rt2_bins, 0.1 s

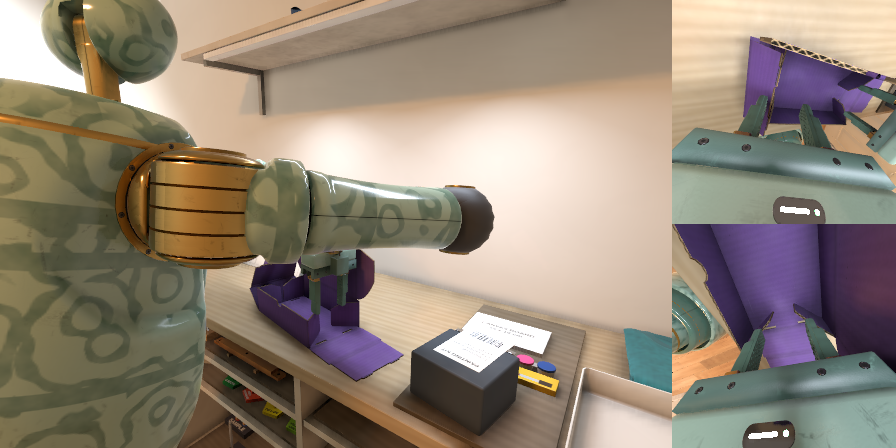R 456 -106 72, -1 2 -100, 97 -25 -2, 57. L 508 90 124, -5 -30 -95, -22 -93 30, 46. Base. Camera -89 -533 394, 78 58 -21, 59 -80 -1

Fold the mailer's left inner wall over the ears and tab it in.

0 128 128 128 128 128 128 120 128 129 129 127 129 128 149 128 128 128
